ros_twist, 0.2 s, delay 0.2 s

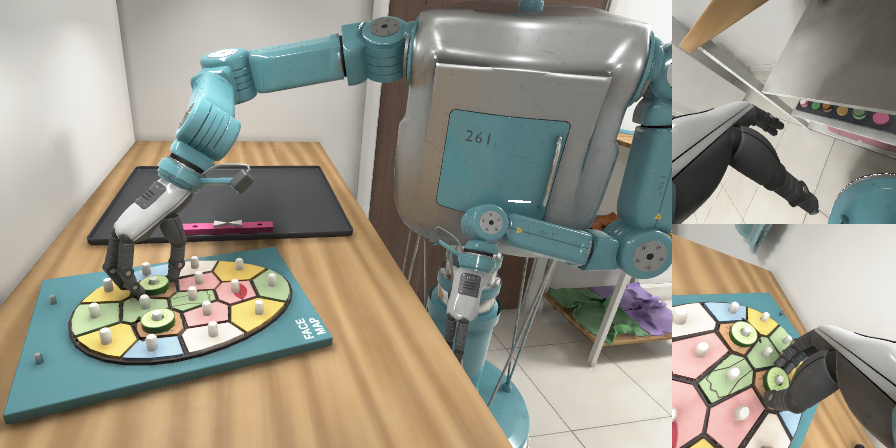R 549 -440 840, 0 0 -100, 87 -50 0, 35, tips 15 21 125, 24 70 126, 6 72 126. L 267 -21 654, -14 0 -99, -99 0 14, 96, tips 15 12 123, 21 -106 124, 4 -106 125. Base. Camera 975 -53 1181, -87 -26 -42, -31 95 6

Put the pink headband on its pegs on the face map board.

right_twist: {linear: {x: -0.031, y: -0.032, z: 0.091}, angular: {x: 0.00, y: 0.00, z: 0.15}}
right_gripper: {position: 0.043}
right_thumb: {thumb_x: 0.000, thumb_y: 0.000, thumb_z: 0.000}
right_index: {index_x: 0.000, index_y: 0.007, index_z: 0.000}
right_middle: {middle_x: 0.000, middle_y: 0.005, middle_z: 0.000}
left_twist: {linear: {x: 0.000, y: 0.000, z: 0.000}, angular: {x: 0.00, y: 0.00, z: 0.00}}
left_gripper: {position: 0.096}
left_thumb: {thumb_x: 0.000, thumb_y: 0.000, thumb_z: 0.000}
left_index: {index_x: 0.000, index_y: 0.000, index_z: 0.000}
left_middle: {middle_x: 0.000, middle_y: 0.000, middle_z: 0.000}
cmd_vel: {linear: {x: 0.000, y: 0.000}, angular: {z: 0.00}}
